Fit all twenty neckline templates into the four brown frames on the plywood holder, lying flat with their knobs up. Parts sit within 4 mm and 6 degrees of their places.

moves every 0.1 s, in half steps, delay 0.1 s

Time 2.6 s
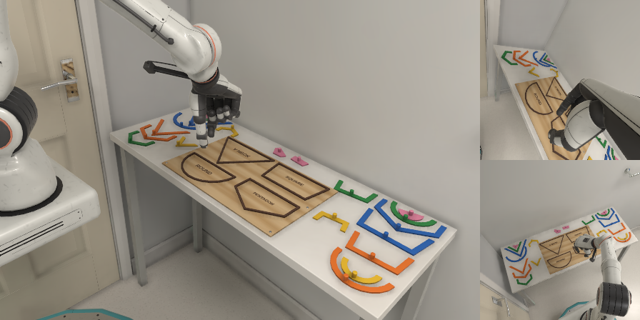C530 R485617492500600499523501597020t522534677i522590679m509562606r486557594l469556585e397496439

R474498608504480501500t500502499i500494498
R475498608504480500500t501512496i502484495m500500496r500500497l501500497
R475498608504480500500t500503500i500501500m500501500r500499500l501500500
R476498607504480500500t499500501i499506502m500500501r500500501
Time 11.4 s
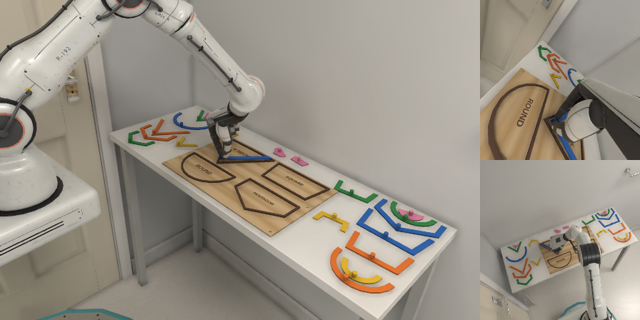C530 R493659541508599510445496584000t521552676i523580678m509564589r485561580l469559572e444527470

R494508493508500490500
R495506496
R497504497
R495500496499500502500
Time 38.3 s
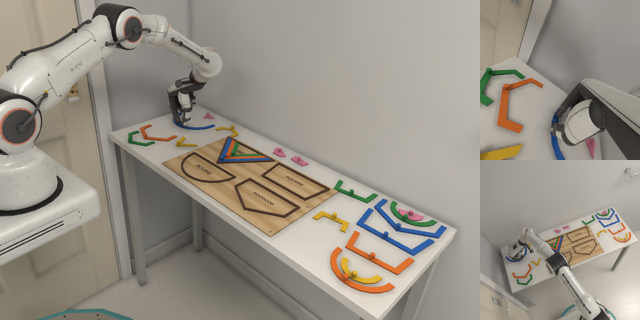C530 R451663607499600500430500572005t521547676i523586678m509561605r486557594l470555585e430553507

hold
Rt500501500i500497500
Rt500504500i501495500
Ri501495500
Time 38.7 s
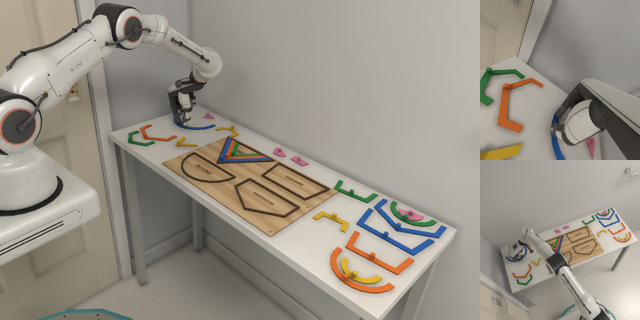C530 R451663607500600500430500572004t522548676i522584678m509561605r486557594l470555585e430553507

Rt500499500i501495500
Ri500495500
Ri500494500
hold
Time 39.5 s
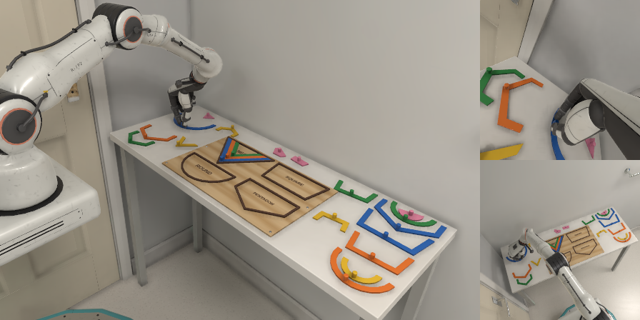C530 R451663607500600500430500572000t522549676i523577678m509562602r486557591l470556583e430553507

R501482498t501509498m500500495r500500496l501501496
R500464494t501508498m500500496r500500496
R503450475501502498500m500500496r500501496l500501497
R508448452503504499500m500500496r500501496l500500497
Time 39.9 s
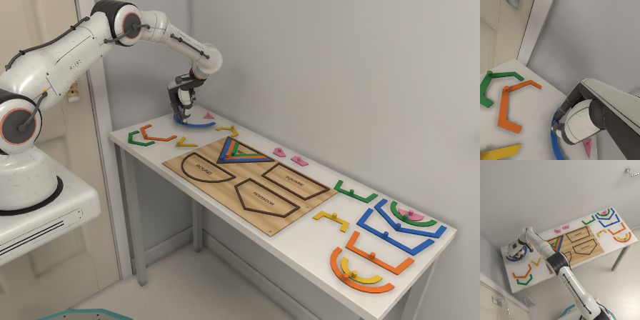C530 R451659606500600500431500572000t521549676i523577678m509562597r486557586l470557578e430551506

R516460425503504499500m500500496r500501496l500501497
R519476407503504499500m500500496r499501496l500501497
R520488398502506501500
R521496396500506500500m500501497r499502498l500501498
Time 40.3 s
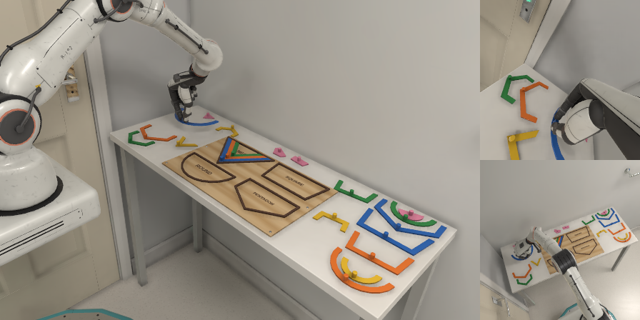C530 R455651590502600503433499574000t521549676i523577678m509562592r486558581l469559574e429535496

R521500396501506498500
R520500398501506498500
R520498398500504500500m500501499r500502499
R521500396500504500500
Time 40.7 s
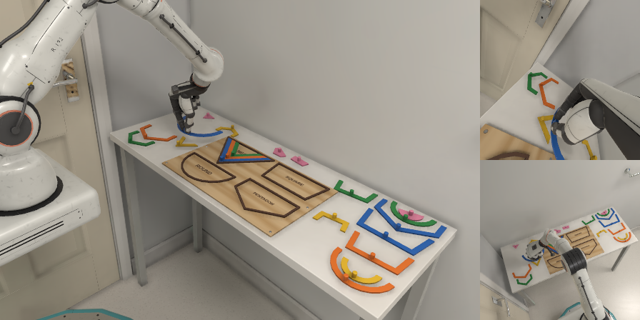C530 R459651567503600506437498578000t521549676i523577678m509563590r485560580l469559573e429523483

R520500398501506498500
R521500396501506498500
R521500396500504500500
R520502398500504500500
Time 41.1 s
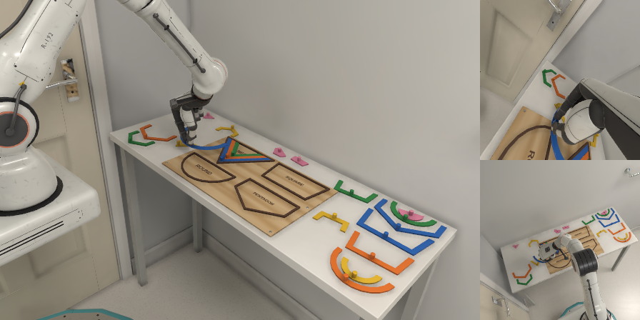C530 R464651545505600508440496580000t521549676i523577678m509564589r486561579l469559572e428515471

R521506401499506497500
R520510403499506497500
R516518420500504500500
R511528442500504500500
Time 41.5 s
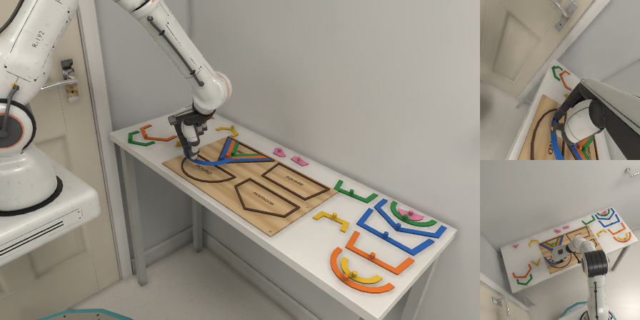C530 R469652524506599510444495583000t521549676i523577678m509564589r486561579l469559572e429511461

R505532470
R502528488
R500516500
hold
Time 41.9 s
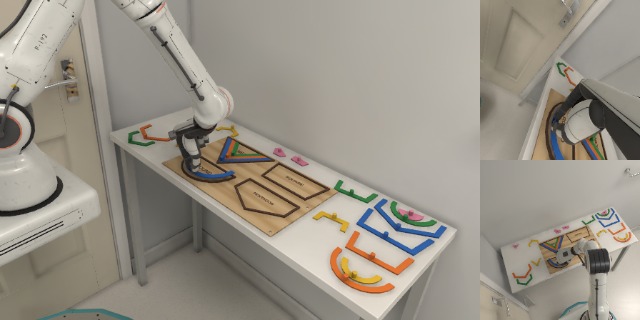C530 R470659519506599510445495583000t521549676i523577678m509564589r486561579l469559572e433513459

hold
hold
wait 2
R498500499
hold
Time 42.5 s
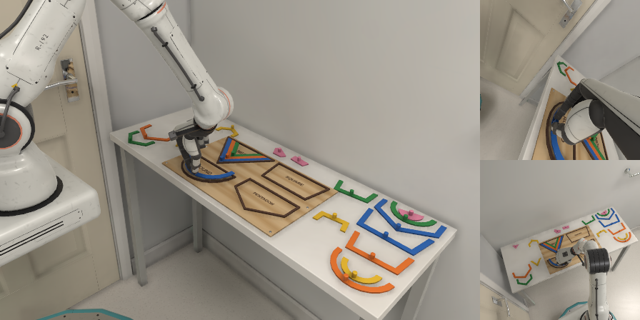C530 R470659519506599509445496583000t521549676i523577678m509564589r486561579l469559572e433513460

hold
R498498499
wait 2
R497502503497498501500
R494506504494498500500
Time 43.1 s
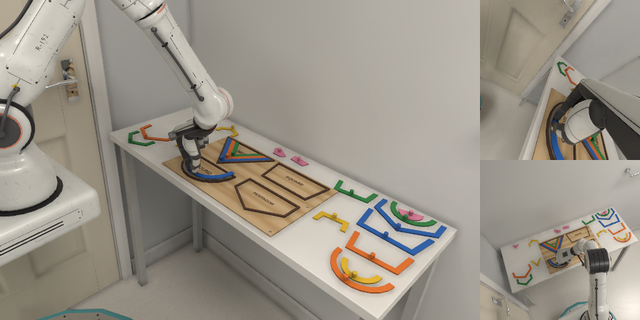C530 R470659519506599509445496583000t521549676i523577678m509564589r486561579l469559572e433513460

R495508502496498500500
R496506499
R497502497t501509498i501492498
R495500496499500502500
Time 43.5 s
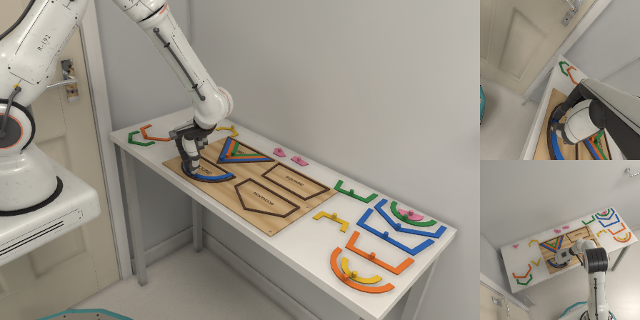C530 R469661520506600507444498583000t521549676i523577678m509564589r486561579l469559572e434514461

R497500497496500505500
R500500500493500508500
R502500501491500507500
R502502501493500506500
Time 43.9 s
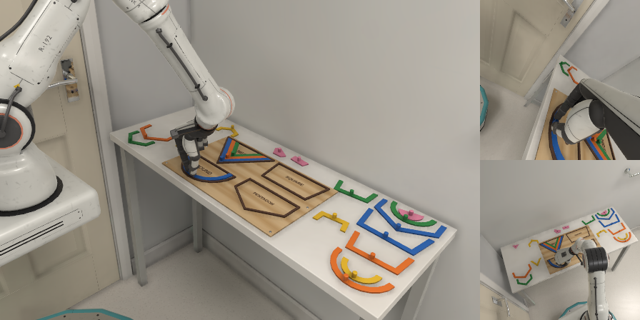C530 R469661519502600504444498583000t521550676i523577678m509564589r486561579l469559572e435515462

hold
hold
hold
R499498497501500498500
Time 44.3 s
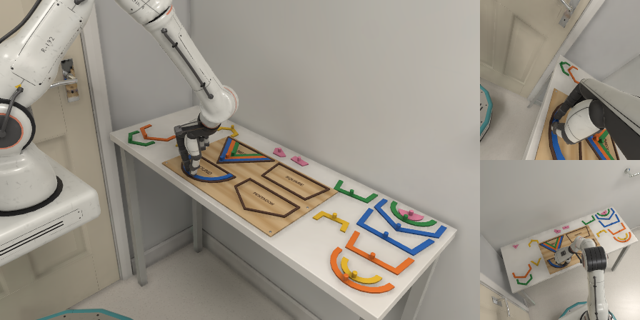C530 R469661519500600501444499583000t522550676i523577678m509564589r486561579l469559572e436516463

R497496497
R497496497500500500500
R498496499497500503500
R500498500493500506500
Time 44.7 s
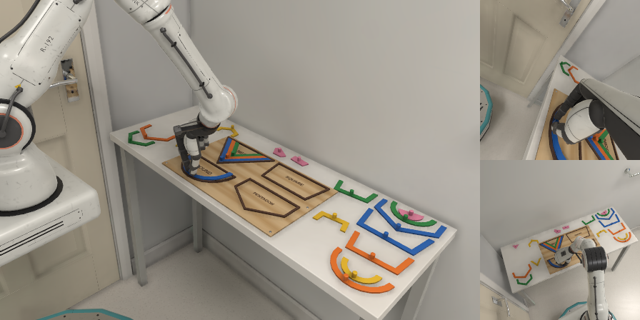C530 R469661519500600501444499583000t521550676i523577678m509564589r486561579l469559572e435516463

R500500500493500506500
R502502501493500506500
R500502500493500506500
hold
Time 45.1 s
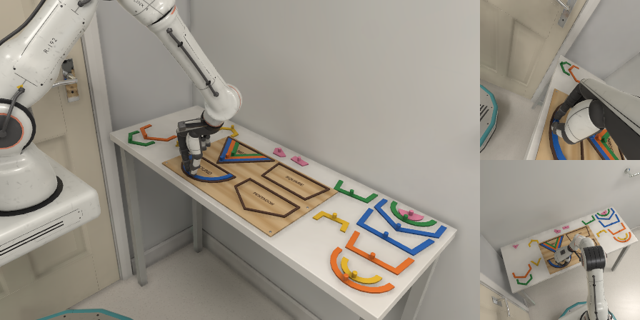C530 R469661519495600495444501583000t521550676i523577678m509564589r486561579l469559572e437518464

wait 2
Rt501504499i501496499
Rt501500500i500499500
R498498499t500499500i500501500
Rt500498500i499502500
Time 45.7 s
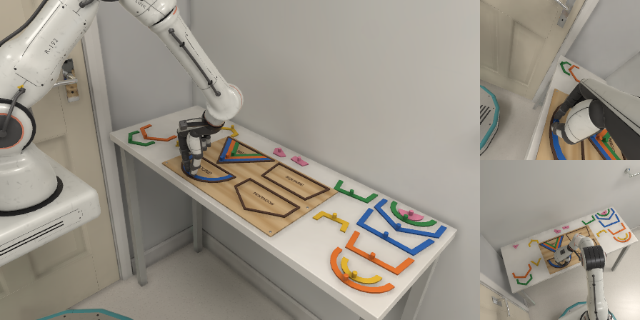C530 R469661519494600494444501583001t521549677i523578679m509564589r486561579l469559572e438518465

Rt500498500
Rt500498500i499503500
Rt500497500i499509499m500497504r500498505l501498504
Rt501499500m500499505l500498504
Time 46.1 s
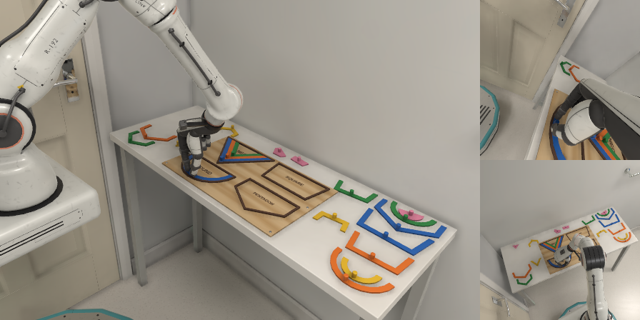C530 R469661519494600494444501583004t521546677i523580678m509564589r486561580l469559572e437518465

Rt501501500i500505500m500499510r500497509l501497508
Rm500500507r500499506l500499505
R499490497i500499500m500500504r500500505l500500504
R499474497m499500503r500500503l501500502
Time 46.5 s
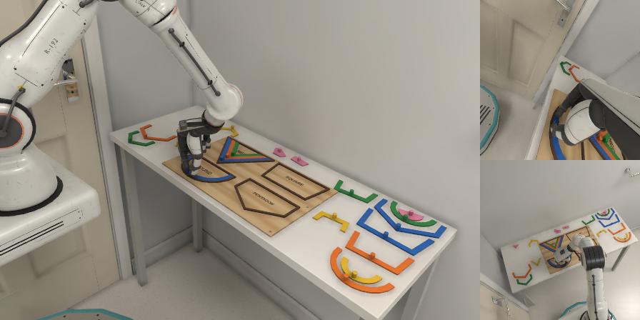C530 R469661519494600494444501583007t521546677i523587678m509562599r486558589l469556581e437518465

R494464517m499500503r500500503l501499504
R483466549503500499500m500500503l501500502
R473478575503502497500m500500503r500499502l501500502
R468488588503502497500m500500503
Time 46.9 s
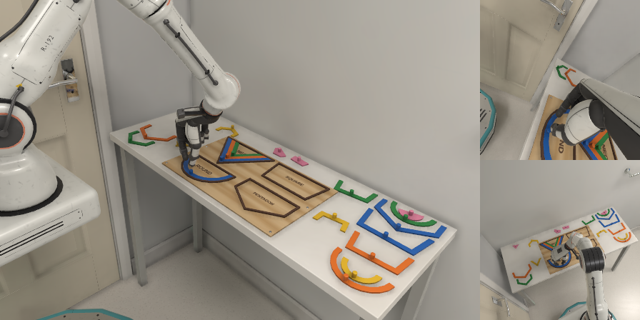C530 R467655526495600495444501583006t521546677i522587678m509562602r486558592l470556584e434516465

R467492597503502497500m500500503
R466496598506504496500
R467498597506504496500
R467500597506502496500
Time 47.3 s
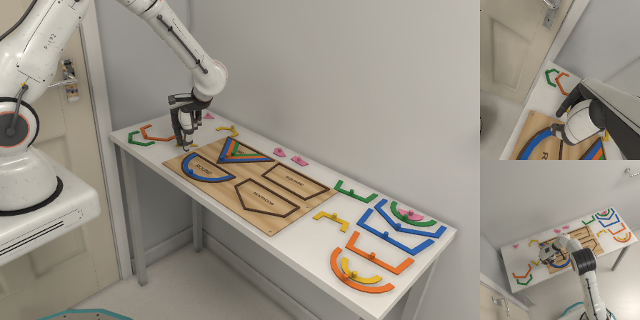C530 R460654547497600497446501584006t521547677i522586678m509562606r486557594l470556585e430517473

R470504589506502496500
R474510574
R482514551505502498500
R490518531
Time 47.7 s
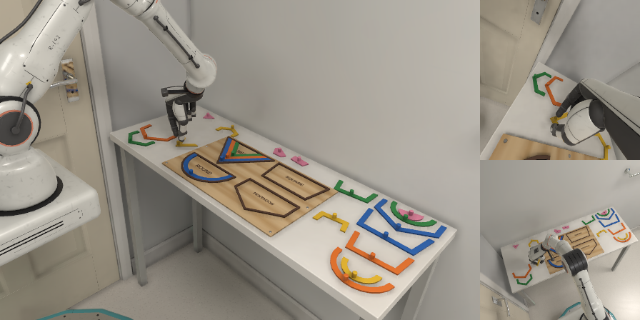C530 R454656565499600498447501585006t521547677i522586678m509562606r486557594l470556585e427520482

R494514515504502500500
R499508504
hold
hold
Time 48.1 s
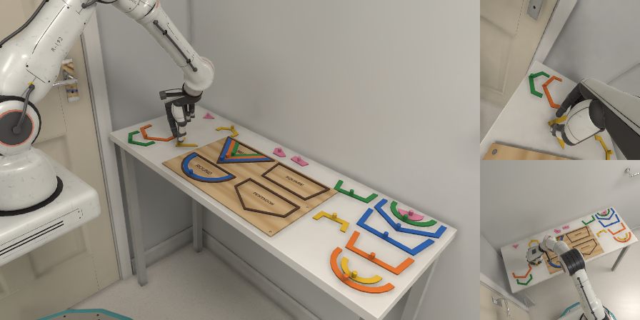C530 R453659568500600499448500585006t521547677i522586678m509562606r486557594l470556585e427523485

hold
R499508497
R499518497
R499520497
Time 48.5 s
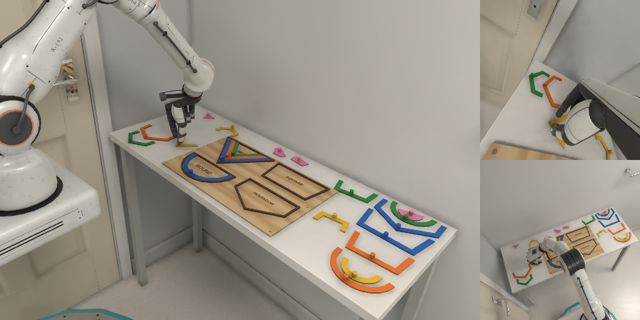C530 R453660568500600500448500585006t521547677i522586678m509562606r486557594l470556585e427523485

R498516499
hold
hold
hold
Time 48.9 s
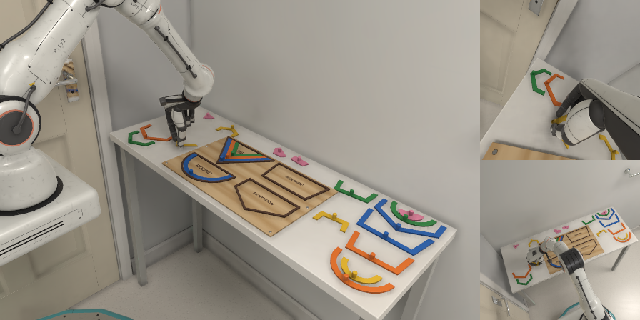C530 R453663568500600500448500585006t521547677i522586678m509562606r486557594l470556585e429525487

hold
Rt500502500i500498500
R501500498t500505500i500496500
hold
Rt500504500i500496500
R499498497t500504500i501496500
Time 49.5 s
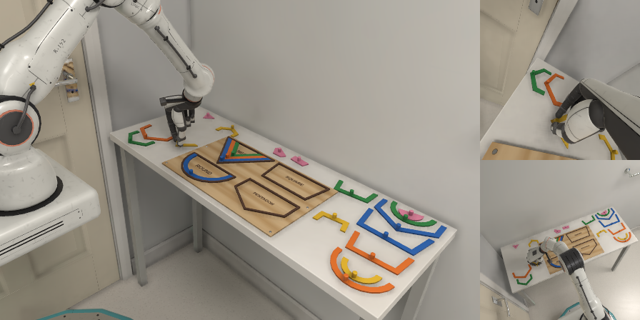C530 R453663568500600500448500585001t522551677i522583678m509562606r486557594l470556585e429525487

Rt500504500i501496500
Rt500503499i500498499m500500499l500500499
Rt500506498i500494498m500500496r500501497l500500497
R499496497t500509497i501491497m500499495r500500496l501500496
